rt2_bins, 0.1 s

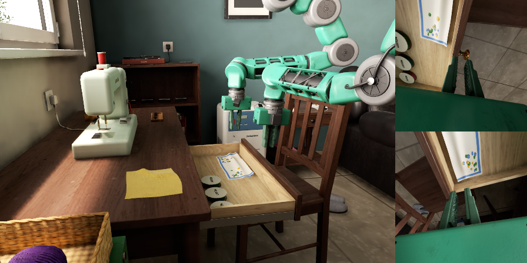R 147 -267 120, 3 0 -100, 100 -1 3, 16. L 83 -73 105, 7 1 -100, -100 0 -7, 16. Base. Camera 451 789 436, -13 -95 -28, -99 14 -2

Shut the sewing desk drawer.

0 128 127 131 128 128 128 216 113 130 124 128 125 129 197 128 128 128
